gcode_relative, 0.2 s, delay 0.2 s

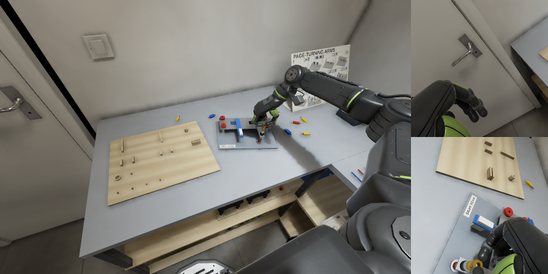R 477 -461 104, -13 -17 -98, 48 85 -21, 2, tips 18 34 107, 18 57 108, 6 44 68, -10 41 60, -21 41 54. L 427 416 342, 0 -1 -100, -100 -1 0, 33, tips 15 -23 124, 24 -70 125, 6 -71 125, -10 -40 66, -21 -39 60. Base. Head -23 46. Camera 96 -32 573, 64 -27 -72, -39 -92 0

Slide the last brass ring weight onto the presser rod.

T1 G91 G1 X0.0 Y0.2 Z-0.9 A0.0 B0.0 C0.0 S0.0
T2 G91 G1 X0.0 Y0.0 Z0.0 A0.0 B0.0 C0.0 S33.3
